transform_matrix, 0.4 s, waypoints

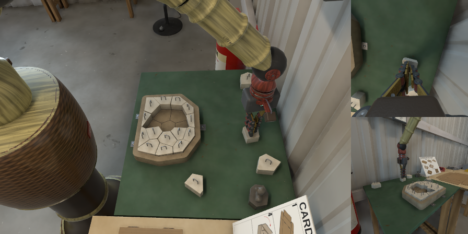R 730 -138 53, 0 0 -100, 100 -8 0, 3. Base. Camera 436 -567 780, 7 60 -80, 97 -23 -9
matrix: 0.085 0.996 -0.001 0.730 0.996 -0.085 0.000 -0.138 0.000 -0.001 -1.000 0.053; gripper: 0.003
base: 0.000 0.000 0.000

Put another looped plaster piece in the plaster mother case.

matrix: 0.631 0.776 0.002 0.686 0.776 -0.631 -0.004 -0.118 -0.002 0.005 -1.000 0.113; gripper: 0.000
